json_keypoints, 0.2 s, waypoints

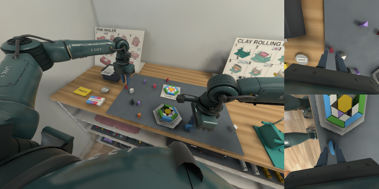R 355 -110 43, 0 0 -100, 99 14 0, 24. L 513 271 64, 0 0 -100, -18 -98 0, 25. Base. Camera 106 27 418, 67 23 -70, 33 -95 0
{"right": {"points": [355.2, -110.2, 162.8, 333.9, -113.5, 42.8, 377.0, -107.4, 42.9]}, "left": {"points": [513.0, 271.0, 184.3, 508.8, 249.1, 64.3, 517.1, 293.1, 64.3]}, "base": [0.0, 0.0, 0.000]}

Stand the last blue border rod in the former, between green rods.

{"right": {"points": [355.1, -110.3, 162.7, 340.8, -112.6, 42.7, 370.0, -108.5, 42.8]}}
